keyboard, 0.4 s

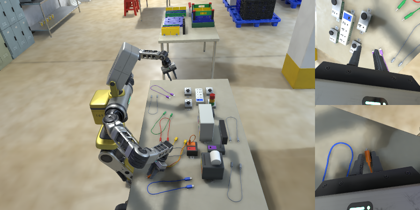R -123 1192 880, -52 79 -33, -54 0 84, 23. L 60 969 1626, 33 94 -3, -94 33 -10, 34. Base. Camera 1208, -4 60 80, 100 7 0

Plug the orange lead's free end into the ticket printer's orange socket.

R> x23
